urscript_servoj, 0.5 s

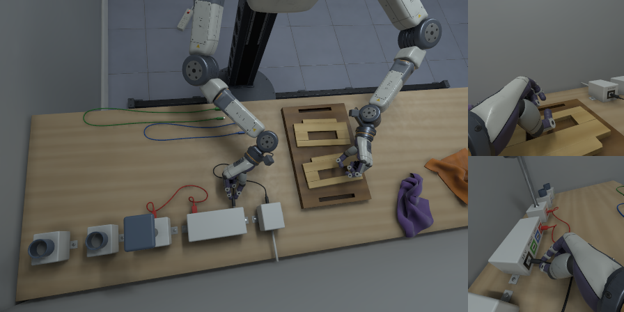R joints 44 15 -56 67 -17 -88 157, 714 -227 34, 78 -8 -63, -11 -99 -1, 0, tips 15 39 124, 17 55 126, 7 45 65, -10 42 57, -21 41 52. L joints 55 47 -84 85 -55 -17 160, 684 162 84, 47 -60 -65, -84 -8 -53, 11, tips 18 -28 106, 18 -65 107, 7 -43 74, -10 -40 66, -21 -39 60. Torso joints 707. Base. Camera 826 -351 907, -28 16 -95, 13 98 13
servoj([0.7759, 0.2630, -0.9823, 1.1630, -0.2881, -1.5371, 2.7442]) # right
rq_move(255) # right
set_thumb([0.015, 0.039, 0.124]) # right
set_index([0.017, 0.055, 0.126]) # right
set_middle([0.007, 0.045, 0.065]) # right
set_ring([-0.010, 0.042, 0.057]) # right
set_little([-0.021, 0.041, 0.052]) # right
servoj([0.9625, 0.8237, -1.4590, 1.4822, -0.9543, -0.2944, 2.7977]) # left
rq_move(227) # left
set_thumb([0.018, -0.028, 0.106]) # left
set_index([0.018, -0.065, 0.107]) # left
set_middle([0.007, -0.043, 0.074]) # left
set_ring([-0.010, -0.040, 0.066]) # left
set_little([-0.021, -0.039, 0.060]) # left
set_torso([0.707])
set_base([0.000, 0.000, 0.0000])

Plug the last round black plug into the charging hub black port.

servoj([0.7932, 0.2437, -0.9799, 1.1173, -0.2883, -1.5144, 2.7426]) # right
set_thumb([0.016, 0.047, 0.122]) # right
set_index([0.018, 0.047, 0.123]) # right
set_middle([0.007, 0.044, 0.064]) # right
set_ring([-0.010, 0.042, 0.058]) # right
servoj([0.9611, 0.8210, -1.4566, 1.4770, -0.9579, -0.2912, 2.8009]) # left
rq_move(225) # left
set_index([0.017, -0.065, 0.108]) # left
set_little([-0.021, -0.039, 0.059]) # left
set_base([0.000, 0.000, 0.0001])
